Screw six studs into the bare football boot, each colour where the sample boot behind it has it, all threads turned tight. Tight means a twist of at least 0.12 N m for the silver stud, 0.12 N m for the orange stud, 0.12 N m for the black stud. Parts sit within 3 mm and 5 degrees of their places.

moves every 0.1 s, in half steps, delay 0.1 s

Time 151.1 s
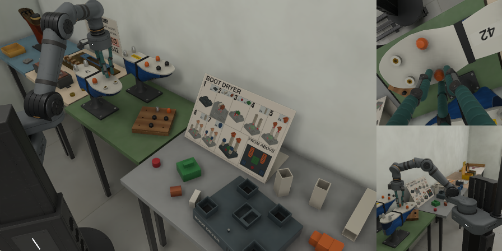C540 R392688574500600500406500534030e377606517

R500500500498392502500e504508499
R500500500498392502500
R502500500500392500500
R500500500500392500500
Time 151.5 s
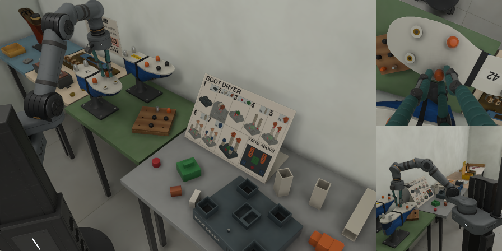C540 R392688574500600500410500456030e377607517

R498500500498390500500
R500500500498392500500
R500500500500400500482
R500500500500434500500
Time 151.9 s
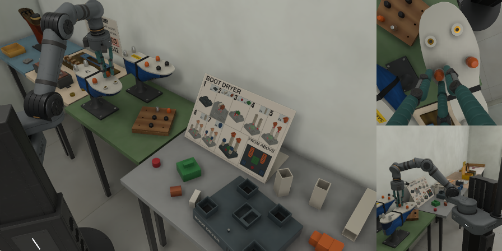C540 R392688574500600500471500404030e377606518

R500500500500472500500
R500500500500492500500
hold
R500500500
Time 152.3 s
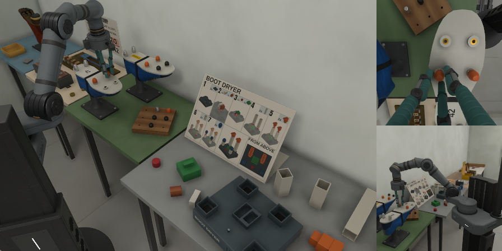C540 R392688574500600500501500400028e377606517

hold
hold
hold
R500500500500536500500e504506499
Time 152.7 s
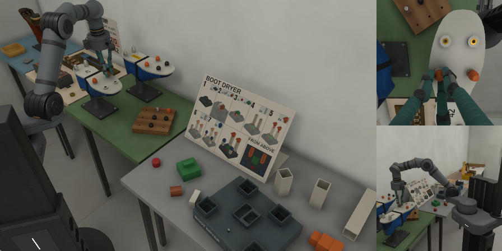C540 R392688574500600500501500400022e377606517

R500500500500572500500
R500500500500592500500
R500500500500600500500
R500500500502604500500
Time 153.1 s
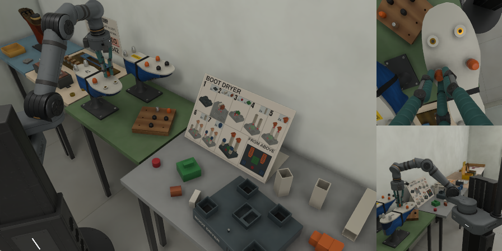C540 R392688574500600500458500409021e377607518

R500500500500606498500
R500500500500606498500e501506496
R500500500502606498500
R500500500502606498500
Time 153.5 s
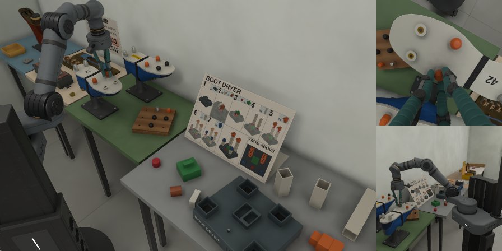C540 R392688574500600499406500466021e377607517

R500500500502606498500
R500500500502606498500
R500500500500606498500
R500500500500606498500
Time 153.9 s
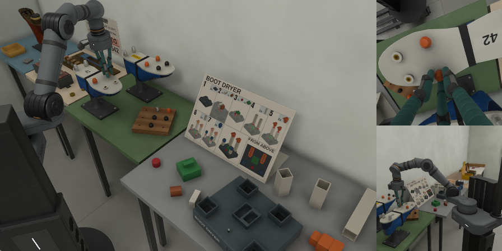C540 R392688574499600500410499544021e377607517

R500500500500606498500
R500500500500606498500e500502500
R500500500499606496500
R500500500499604496500
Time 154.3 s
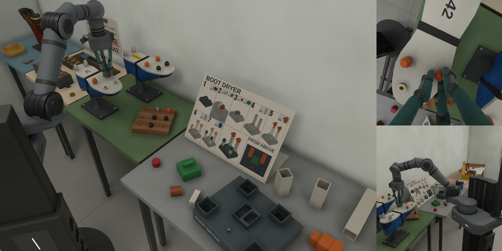C540 R392688574499600500468500595021e377606517

R500500500500606498500
R500500500500606498500
R500500500500606498500e500504500
R500500500500606498500
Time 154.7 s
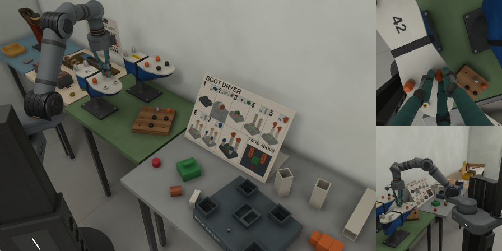C540 R392688574499600500545500589021e377606517

R500500500500606498500
R500500500498606498500
R500500500498604498500
R500500500500592498500
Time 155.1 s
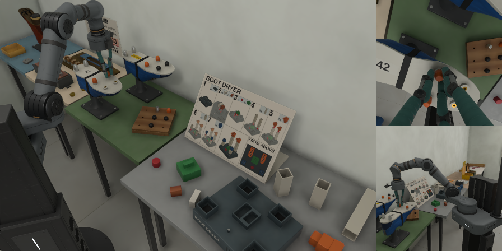C540 R392688574499600500595500531021e377606517

R500500500500578500500
R500500500500556500500
R500500500500538500500
R500500500500520500500
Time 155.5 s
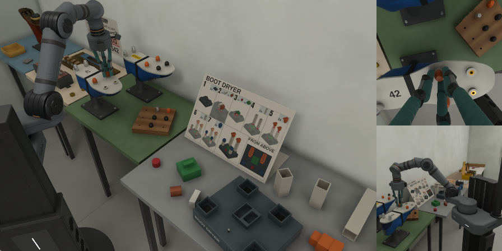C540 R392688574500600500597500476022e377605518

hold
hold
R500500500500504500510
R500500500500504500509
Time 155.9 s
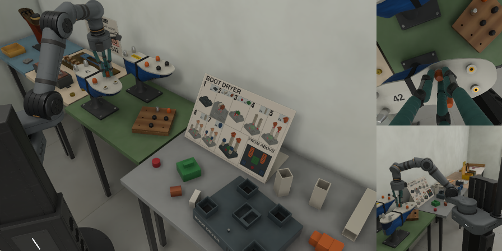C540 R392688574500600500595500469021e377605518

hold
hold
hold
hold
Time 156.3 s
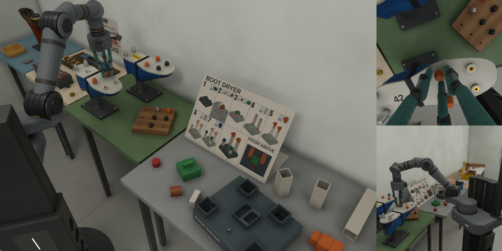C540 R392688574500600500595500467031e377605518

R500486500
R502470500500496500500
R509454492500476500500
R521448482498454500504
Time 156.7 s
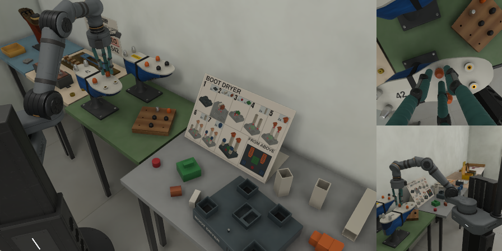C540 R393683574500600500596500471031e376605517

R546460464498434500500e522496475
R569480448500420500500
R583494437500414500500
R585504434498414502500
